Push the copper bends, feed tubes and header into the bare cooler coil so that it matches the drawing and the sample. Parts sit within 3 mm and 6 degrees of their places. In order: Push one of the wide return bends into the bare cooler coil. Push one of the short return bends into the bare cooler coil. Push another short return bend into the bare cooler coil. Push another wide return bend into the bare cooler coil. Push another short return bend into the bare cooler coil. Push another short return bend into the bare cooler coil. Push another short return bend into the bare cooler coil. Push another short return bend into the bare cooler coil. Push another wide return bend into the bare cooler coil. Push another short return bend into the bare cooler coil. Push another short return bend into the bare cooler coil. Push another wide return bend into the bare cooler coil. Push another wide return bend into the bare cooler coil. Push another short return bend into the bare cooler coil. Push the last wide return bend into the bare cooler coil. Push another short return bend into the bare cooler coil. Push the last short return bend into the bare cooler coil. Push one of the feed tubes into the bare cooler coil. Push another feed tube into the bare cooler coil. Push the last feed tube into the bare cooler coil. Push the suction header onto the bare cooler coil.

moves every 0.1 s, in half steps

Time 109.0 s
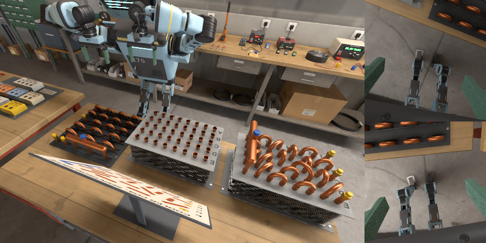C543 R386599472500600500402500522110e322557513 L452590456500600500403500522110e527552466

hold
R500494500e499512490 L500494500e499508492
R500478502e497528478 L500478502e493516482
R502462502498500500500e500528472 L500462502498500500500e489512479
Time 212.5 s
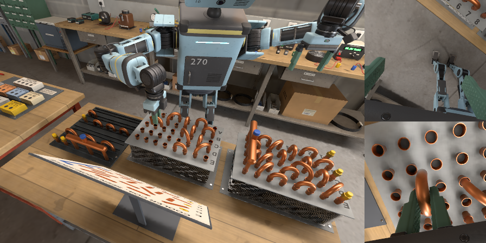C543 R476626383500600501534499594014e417578436 L623570409500600500400500497110e670543462

R590500444
R582506449
R567510456498500500500
R542520473
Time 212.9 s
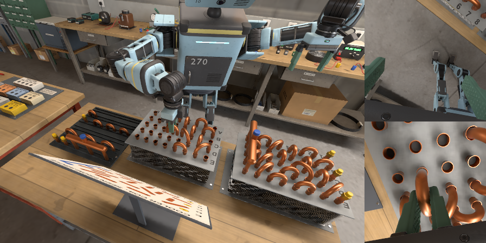C543 R492627373500600500534500594014e434578424 L623570409500600501400500497110e670543462

R517528489
R502520498
hold
hold
hold
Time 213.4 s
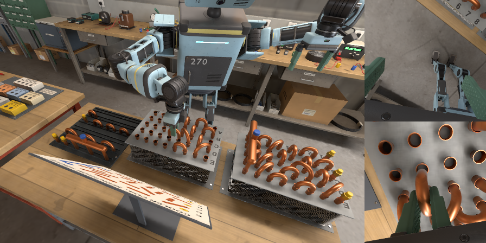C543 R493631372500600500534500594014e436580423 L623570409500600500400500497110e670543462

R498508502
R496514502
R498514502
R500512500
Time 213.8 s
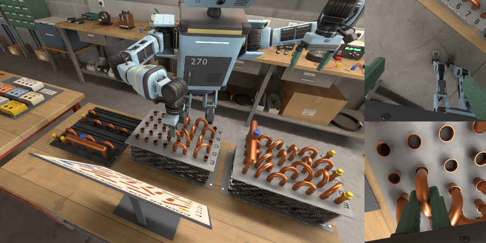C543 R493633373500600500534500594014e436581423 L623570409500600500400500497110e670543462

R500514500
R500516500
R500518500
R500518500
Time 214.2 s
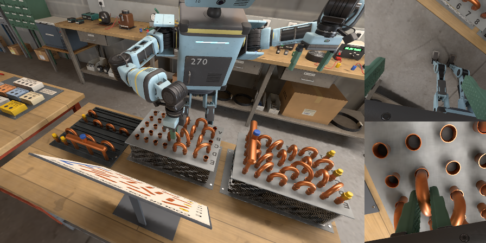C543 R493636373500600500534500594014e436583424 L623570409500600500400500497110e670543462

R500512500
hold
hold
hold
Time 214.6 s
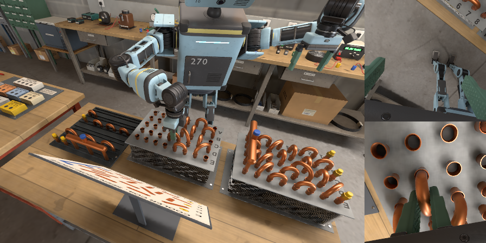C543 R493637373500600499534501594014e436583424 L623570409500600500400500497110e670543462

R500506500500500500510
hold
hold
hold
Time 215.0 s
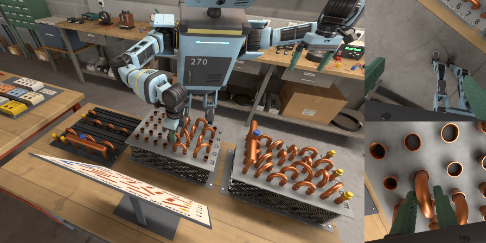C543 R493638372500600500534501594024e436584424 L623570409500600501400500497110e670543462

R500490500
R500472500
R498454502
R494444504
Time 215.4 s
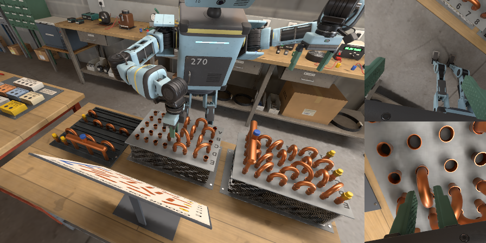C543 R493631373500600499534501594024e435581423 L623570409500600500400500497110e670543462

R473450516500500500512
R442468534
R419494547
R410512552
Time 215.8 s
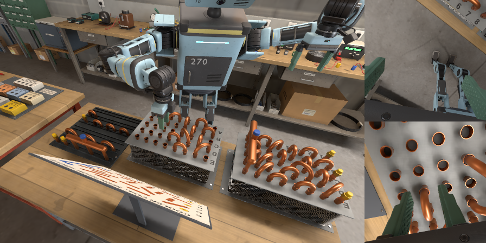C543 R482625379500600499534501594036e425578430 L623570409500600500400500497110e670543462

R410522554502500500500
R410524552
R410526552
R410524552
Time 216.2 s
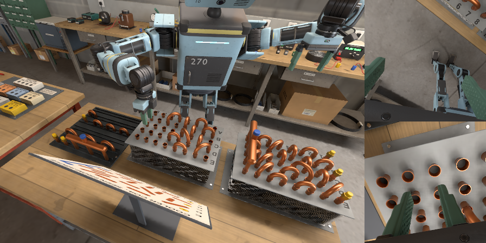C543 R460631392500600500534500594036e409579446 L623570409500600500400500497110e670543462

R410524552
R410524552
R410524552
R410524552
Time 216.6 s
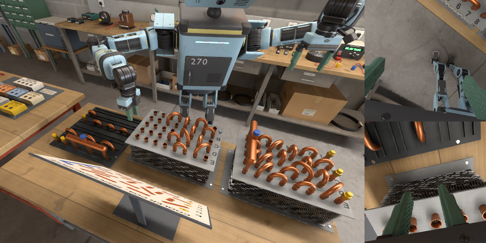C543 R440636404500600500534500594036e398578464 L623570409500600500400500497110e670543462

R410526554
R410526554
R412524552
R410524552
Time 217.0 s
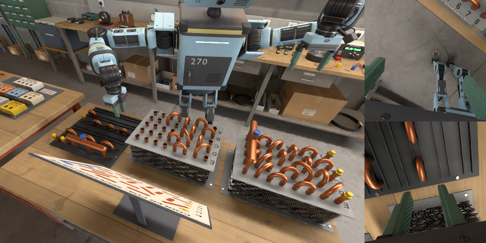C543 R421641416500600500534500594036e392573483 L623570409500600500400500497110e670543462

R410524552
R410524552e493480568
R410524552
R410524552
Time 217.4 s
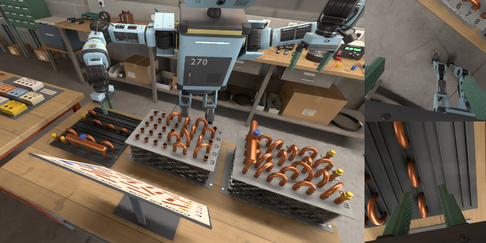C543 R402647427500600500534500594036e391568498 L623570409500600500400500497110e670544462

R410524554
R410524554
R410524552
R410524552e504494528
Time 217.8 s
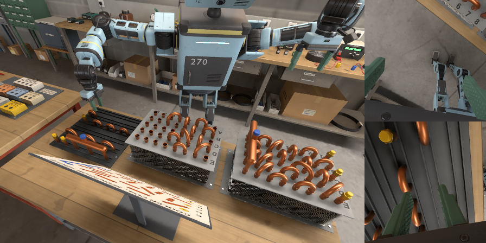C543 R382652439500600500534500594036e392564507 L623570409500600500400500497110e670544462

R417526548e503500520
R427526543e501502510
R448528533
R473532516
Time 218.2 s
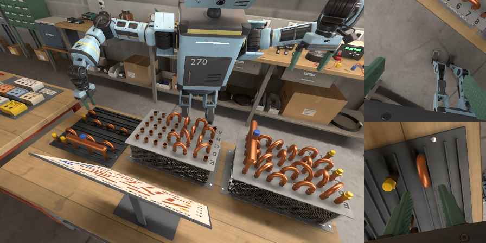C543 R368658448500600500534500594036e393564509 L623570409500600500400500497110e670544462

R490524505500498502500
R498512500
R500502500
hold
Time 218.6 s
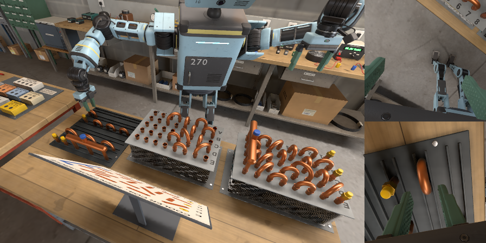C543 R368660448500600500533500594036e392565508 L623570409500600500400500497110e670544462

hold
R498514500
R496528502500502500500
R494536502
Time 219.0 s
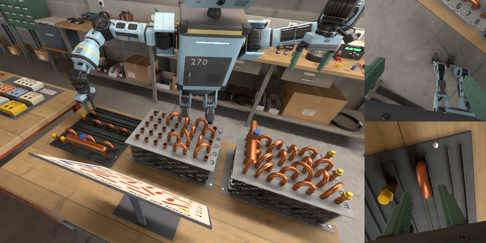C543 R367664448500600500534500594036e392566506 L623570409500600500400500497110e670544462

R494538504
R494536504
R496528504
R498514500
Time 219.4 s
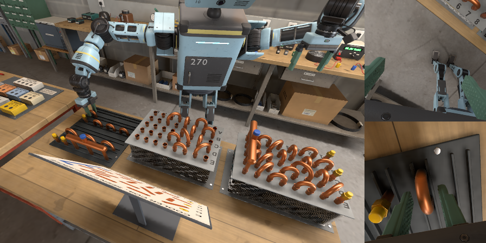C543 R366671449500600500534500594036e392568503 L623570409500600500400500497110e670544462

hold
hold
R500500500500500500464
hold
hold
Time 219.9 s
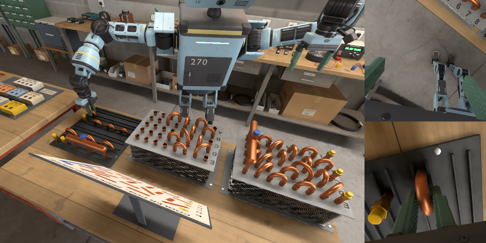C543 R366671449500600500534500594021e392568502 L623570409500600500400500497110e670544462

hold
hold
hold
R500496500
R502480500
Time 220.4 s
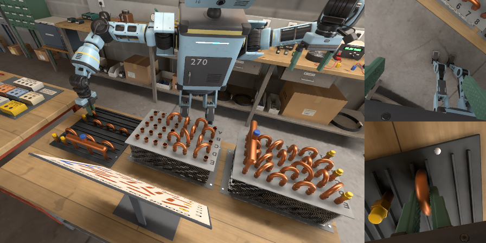C543 R366670449500600500534500594014e392568502 L623570409500600500400500497110e670544462

R508460497
R537446484500498500500
R566442470500492500500e504488526
R583444463500482500500e503496518
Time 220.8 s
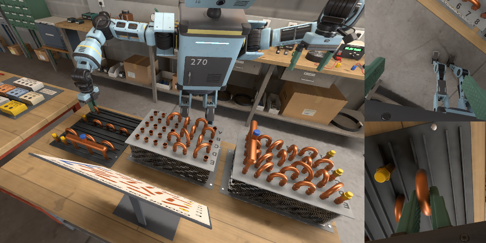C543 R376659444499600500530500596014e392565507 L623570409500600501400500497110e670544462

R589446460500474498500
R589450460500468498500
R589452460500464498500
R589450462500464500500
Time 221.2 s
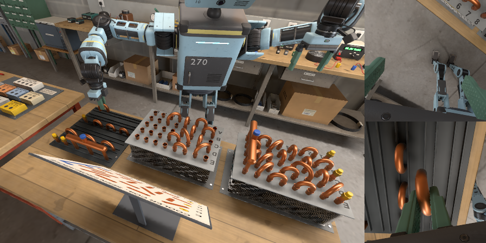C543 R395648435500600500505500600014e392564507 L623570409500600500400500497110e670544462

R587450462500462500500
R587452462500462500500
R587452462500462498500
R587450462502462498500
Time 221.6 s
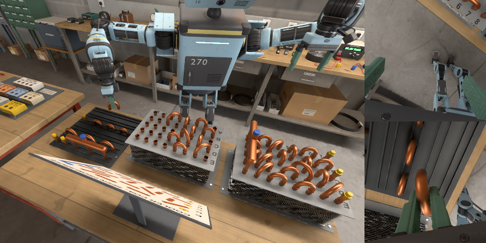C543 R412638428500600499480501598014e392566500 L623570409500600500400500497110e670544462

R587450460502462500500
R587450460500462500500
R587450462500464500500
R589452464500464500500
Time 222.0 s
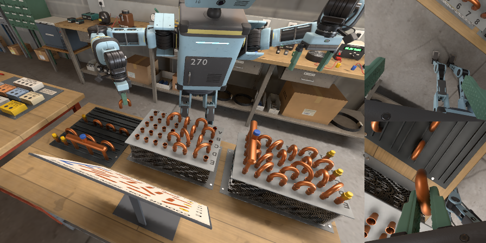C543 R433626418499600500451500587014e392571485 L623570409500600500400500497110e670544462

R587452462500462500500e516512415
R587452462500462498500
R589454460500462500500
R591462460500462500500
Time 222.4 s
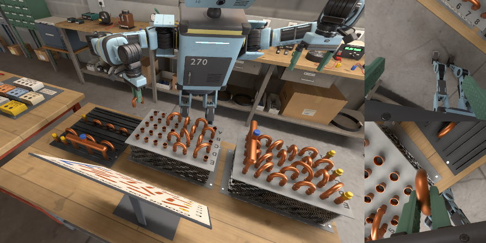C543 R452616410500600500428500569014e397573466 L623570409500600500400500497110e670544462

R593466458500462500500
R595472458500464500500
R597478458500464500500
R599486457500466500500
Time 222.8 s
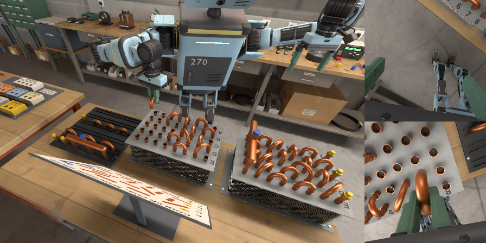C543 R473610400500600500412500547014e409574444 L623570409500600500400500497110e670544462

R599498457500470498500e573496423
R591528460500480500500
R577554465498488500500
R552574477
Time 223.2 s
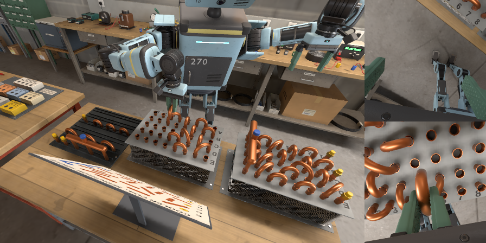C543 R491618392499600500406499534014e425576430 L624570409500600501400500497110e670543462

R525578488
R508566497
R502546500
R500522500
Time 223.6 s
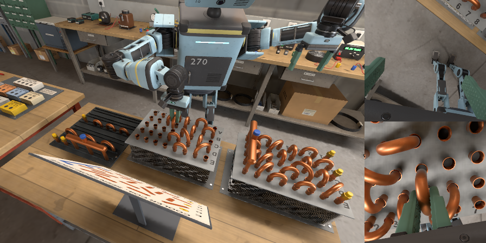C543 R493630391500600500406500534014e427583429 L623570409500600500400500497110e670543462

R500508500
hold
hold
R500506500
R500514498
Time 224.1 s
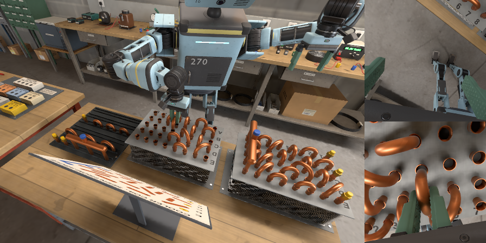C543 R493631391500600500406500534014e427583429 L623570409500600500400500497110e670543462

R500514498
R500512500
R500512500
R500516500
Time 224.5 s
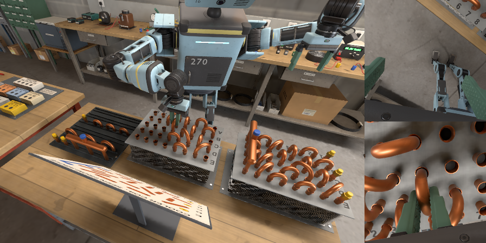C543 R493634391500600500406500534014e427585429 L623570409500600500400500497110e670543462

R500518500
R500518500
R500510500
hold
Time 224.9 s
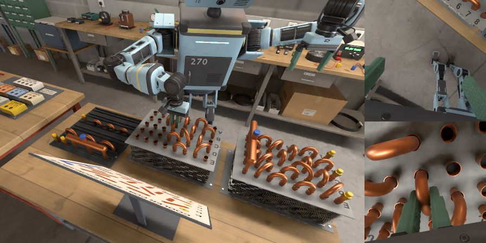C543 R493637391500600500406500534014e427586429 L623570409500600500400500497110e670543462

hold
R500508500500500500510
hold
hold
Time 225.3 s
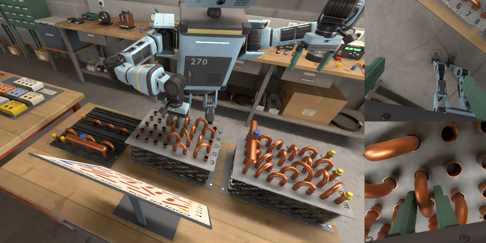C543 R493638391500600500406500534024e427586429 L623570409500600501400500497110e670544462

hold
R500494500
R500480500
R500462500500500500512
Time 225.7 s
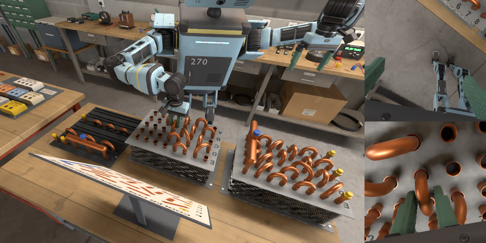C543 R493636391500600500406500534024e427586429 L623570409500600500400500497110e670543462

R498444500
R488438499500502500500
R460448497500510500500
R430466495500520500500
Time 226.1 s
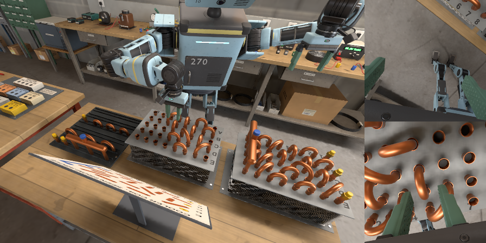C543 R490624391500600499407500537036e425580430 L624570409500600500400500497110e670543462

R424488495500528500500
R432504493500534500500
R438514494502538500500
R440516494502538500500
